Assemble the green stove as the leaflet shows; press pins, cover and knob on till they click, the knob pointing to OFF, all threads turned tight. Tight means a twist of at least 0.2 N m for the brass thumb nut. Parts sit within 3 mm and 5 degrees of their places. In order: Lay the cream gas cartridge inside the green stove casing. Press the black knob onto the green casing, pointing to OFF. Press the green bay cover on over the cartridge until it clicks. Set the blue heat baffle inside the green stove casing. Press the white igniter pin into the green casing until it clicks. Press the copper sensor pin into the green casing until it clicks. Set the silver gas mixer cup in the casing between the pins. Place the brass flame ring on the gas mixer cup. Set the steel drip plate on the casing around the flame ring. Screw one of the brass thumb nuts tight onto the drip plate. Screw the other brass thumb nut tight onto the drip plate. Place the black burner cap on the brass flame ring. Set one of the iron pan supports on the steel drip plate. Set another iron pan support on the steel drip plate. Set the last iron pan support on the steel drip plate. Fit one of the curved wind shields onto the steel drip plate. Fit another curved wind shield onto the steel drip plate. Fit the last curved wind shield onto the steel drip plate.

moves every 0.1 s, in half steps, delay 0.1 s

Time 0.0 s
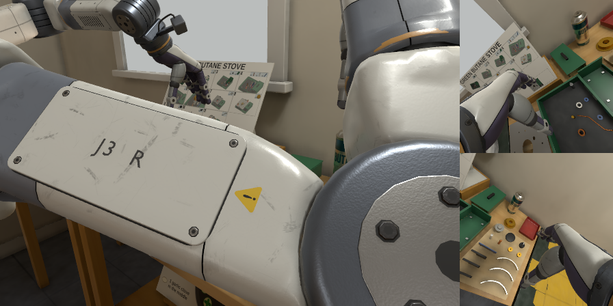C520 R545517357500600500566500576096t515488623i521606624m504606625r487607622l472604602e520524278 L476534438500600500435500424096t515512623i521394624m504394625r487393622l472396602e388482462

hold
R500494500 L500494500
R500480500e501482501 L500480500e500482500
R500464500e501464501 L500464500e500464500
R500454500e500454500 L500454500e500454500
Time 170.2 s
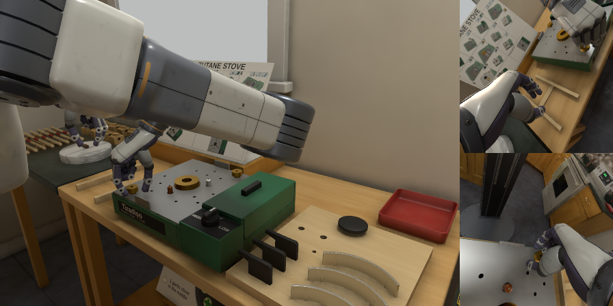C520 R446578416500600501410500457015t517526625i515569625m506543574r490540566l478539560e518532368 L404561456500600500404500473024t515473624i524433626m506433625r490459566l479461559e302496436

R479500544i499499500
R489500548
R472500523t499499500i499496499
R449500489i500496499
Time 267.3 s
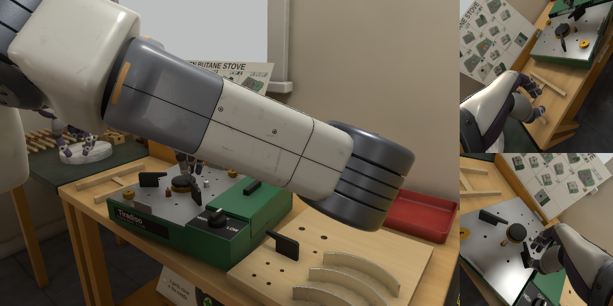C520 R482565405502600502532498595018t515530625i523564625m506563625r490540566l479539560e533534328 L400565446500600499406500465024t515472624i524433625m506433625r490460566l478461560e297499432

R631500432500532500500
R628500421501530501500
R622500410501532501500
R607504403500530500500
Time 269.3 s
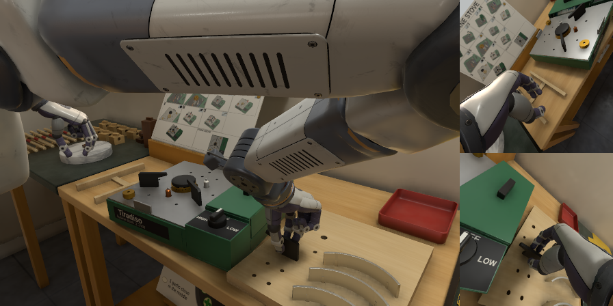C520 R524587373502600502567498575020t515529625i523564625m506564625r490540566l479539560e534496288 L400565446500600499406500465024t515472624i524433625m506433625r490460566l478461560e297499432

hold
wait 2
Rt500504500i500496500m500497500
Rt500506500i500495500m500495500
Ri500495500
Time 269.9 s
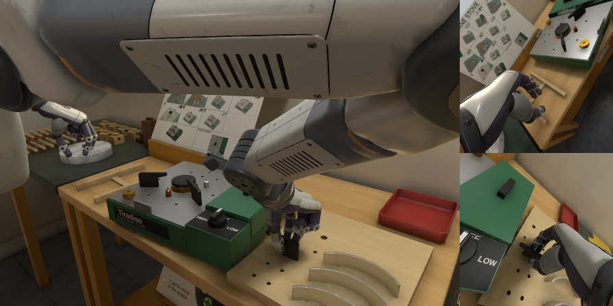C520 R524587373502600502567498575019t515530625i523563626m506564625r490540566l479539560e534496288 L400565446500600499406500465024t515472624i524433625m506433625r490460566l478461560e297499432

Rt500505500i500494500m500495500
Rt500505500i500495500m500495500
Rt500505500i500494500m500495500
Rt500501500i500499500m500495500
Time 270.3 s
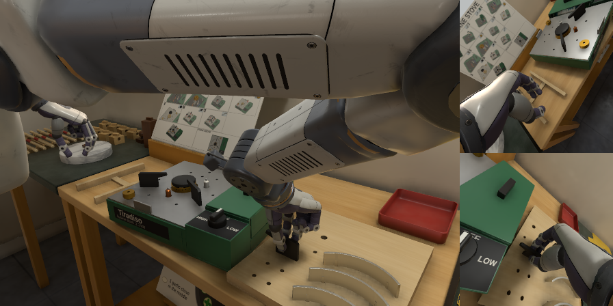C520 R524587373502600502567498575006t515536625i524557626m506557625r490540566l479539560e534496288 L400565446500600499406500465024t515472624i524433625m506433625r490460566l478461560e297499432

Rt500504499i500497499m500499499
Rt501512495i499494497m500496497r500500498l500500498
Rt502520492i498491496m500493496r500500497
Rt502522491i497490496m500491495l500500497
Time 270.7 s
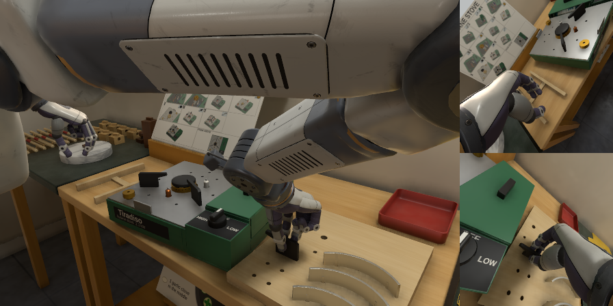C520 R524587373502600502567498575003t515537625i524555626m506556625r490540566l479539560e534496288 L400565446500600499406500465024t515472624i524433625m506433625r490460566l478461560e297499432

Rt502520492r500500497
R500498500r500500497l501500497
R500476500i498489496
R500446500r500500497l501501498
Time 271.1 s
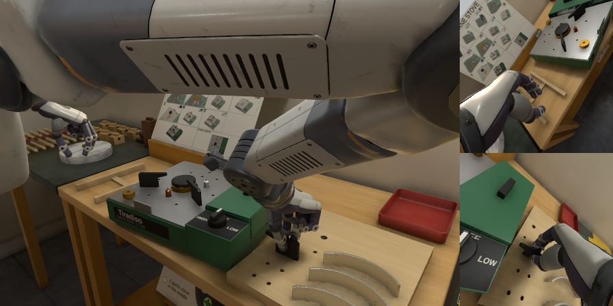C520 R524587373502600502567498575002t515538624i523555626m507556625r490540562l479539556e534496288 L400565446500600499406500465024t515472624i524433625m506433625r490460566l478461560e297499432

R499412501l500500498
R496390504500496500500
R480394531500478500500r500501497l500500498e484466482
R461414565500454500500
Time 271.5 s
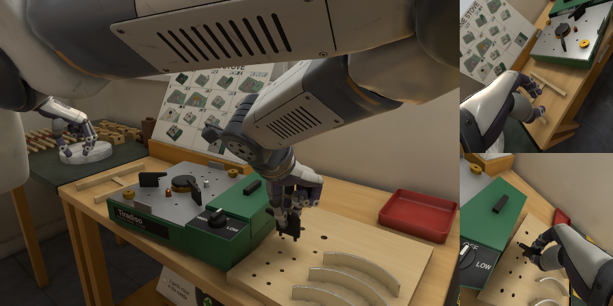C520 R524569374502600502565497576002t515538624i523555626m507555625r490540559l479540554e531484283 L400565446500600499406500465024t515472624i524433625m506433625r490460566l478461560e297499432

R443450598500432500500
R437478615500420500500t503520492r499501499l500501499
R430496622500414500500
R429500624500412500500
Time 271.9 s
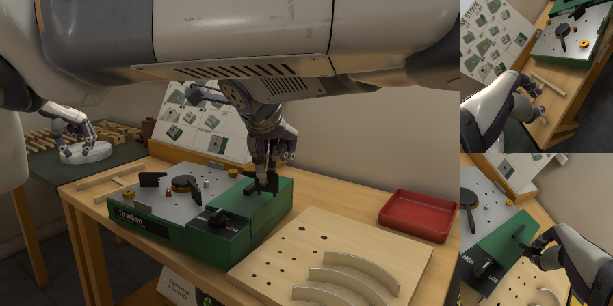C520 R513560393501600502525498597002t515538624i523555626m507555625r490541557l479541552e536503294 L400565446500600499406500465024t515472624i524433625m506433625r490460566l478461560e297499432

R427500625500412500500r500502499l500501499e514624631
R429500624501412499500
R427500625501412499500
R427502622500412500500
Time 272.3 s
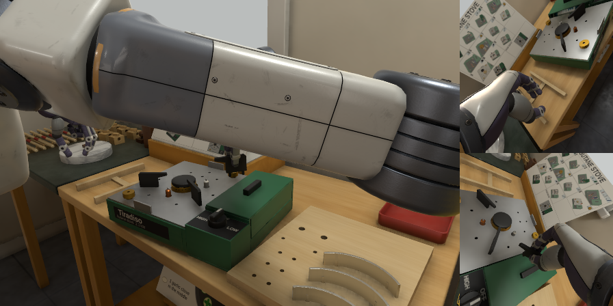C520 R500560414500600502474498597002t515538624i523555626m507555625r490543556l478542551e538520314 L400565446500600499406500465024t515472624i524433625m506433625r490460566l478461560e297499432

R429510618501414501500
R434522609503420500500
R451542578503444500500
R475556543501470499500
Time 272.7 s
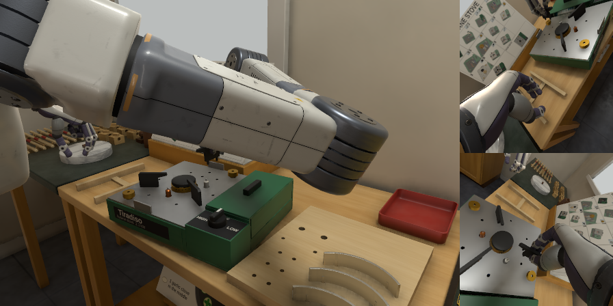C520 R486562437498600501426498567002t515538624i523555626m507555625r490543556l478542551e530531346 L400565446500600499406500465024t515472624i524433625m506433625r490460566l478461560e297499432

R494546511501490499500
R500522500
R501504499
hold
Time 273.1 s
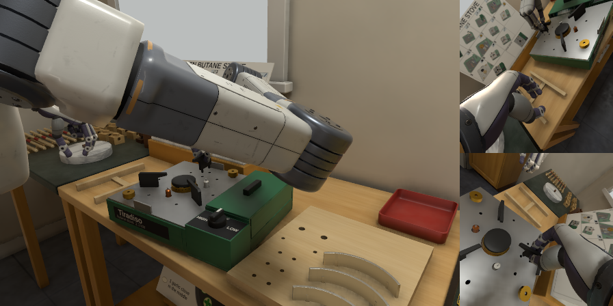C520 R483571442498600502417498556002t515538624i523555626m507555625r490543556l478542551e526535353 L401565446500600499406500465024t515472624i524433625m506433625r490460566l478461560e297499432

hold
R500500500500502503500
R503506500497504506500
R503510500494504509500
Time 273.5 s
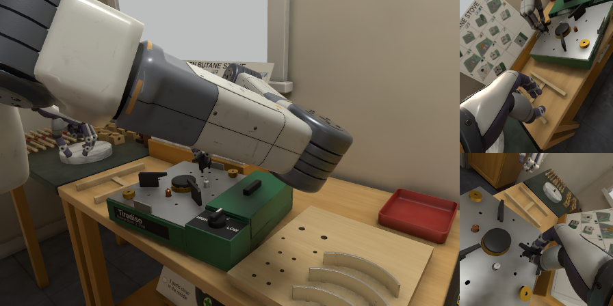C520 R483571442498600502418497557002t515538624i523555626m507555625r490543556l478542551e526535353 L400565446500600499406500465024t515472624i524433625m506433625r490460566l478461560e297499432

R501512501
R500510500
R500510500
R500510500
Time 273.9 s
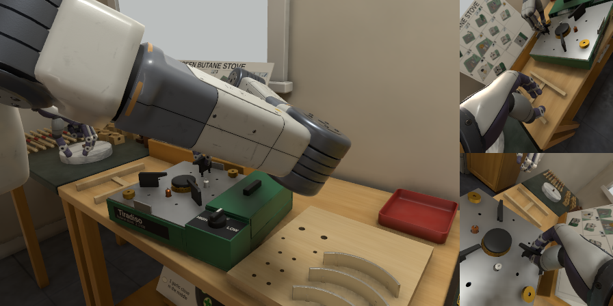C520 R483573442494600499419496558002t515538624i523555626m507555625r490543556l478542551e525536353 L400565446500600499406500465024t515472624i524433625m506433625r490460566l478461560e297499432

R500510500
R500510500
R500510500
R500508500
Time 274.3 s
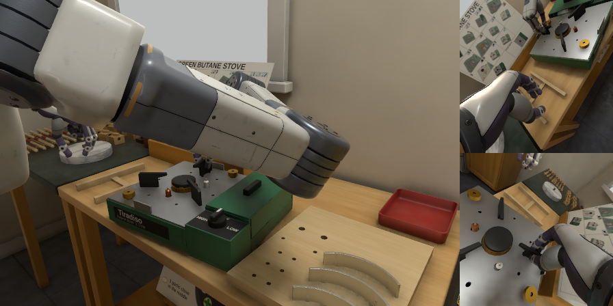C520 R483575442494600499419496558002t515538624i523555626m507555625r490543556l478542551e525537352 L400565446500600499406500465024t515472624i524433625m506433625r490460566l478461560e297499432

hold
R500502500
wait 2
R500504500t502512496i499494498m499494498
Rt500502500i500499500m500499500
Rt500498500i500502500m500502500
Rt500496500i500504500m500504500
